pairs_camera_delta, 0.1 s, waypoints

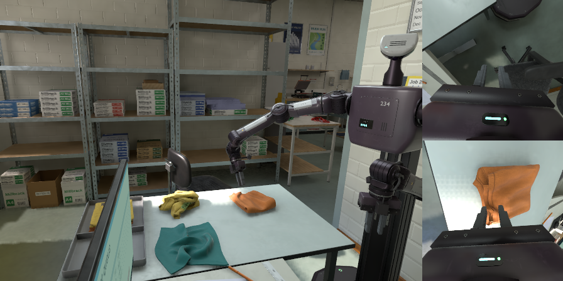R 172 243 1501, 20 94 -28, 35 -33 -88, 26. L 549 300 901, -2 97 24, 96 8 -26, 26. Base. Camera 662, 2 -97 -24

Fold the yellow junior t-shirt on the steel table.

R: position x=-2 y=-29 z=-3 rotation rx=+4.9 ry=-0.5 rz=+2.2 | L: position x=+0 y=+0 z=+0 rotation rx=+0.3 ry=-0.5 rz=+0.2 | base forward=+0 left=+0 turn_left=+0.0
